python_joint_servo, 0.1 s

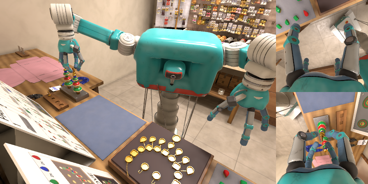R joints 70 106 -41 116 115 -101 117, 348 -432 149, 1 0 -100, 15 -99 0, 31, tips 0 -22 123, 22 0 123, 0 22 123, -22 0 123. L joints 93 55 -59 94 -80 105 -28, 485 202 120, -1 0 -100, 0 -100 0, 126, tips 0 73 123, 73 0 123, 0 -73 123, -73 0 123. Torso joints 312. Base. Camera 893 -3 431, -83 -20 -53, -25 97 3
right.servo_j([1.214, 1.842, -0.723, 2.033, 2.003, -1.765, 2.035])
right.gripper.move(0.031)
right.move_thumb(0.000, -0.022, 0.123)
right.move_index(0.022, 0.000, 0.123)
right.move_middle(0.000, 0.022, 0.123)
right.move_ring(-0.022, 0.000, 0.123)
left.servo_j([1.615, 0.956, -1.024, 1.648, -1.399, 1.836, -0.497])
left.gripper.move(0.126)
left.move_thumb(0.000, 0.073, 0.123)
left.move_index(0.073, 0.000, 0.123)
left.move_middle(0.000, -0.073, 0.123)
left.move_ring(-0.073, 0.000, 0.123)
torso.move(0.312)
base.move(0.000, 0.000, 0.000)

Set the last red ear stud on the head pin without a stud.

right.servo_j([1.323, 1.839, -0.787, 1.990, 2.024, -1.812, 2.009])
right.move_thumb(0.000, -0.023, 0.123)
right.move_index(0.023, 0.000, 0.123)
left.servo_j([1.612, 0.955, -1.026, 1.648, -1.401, 1.834, -0.497])
torso.move(0.313)
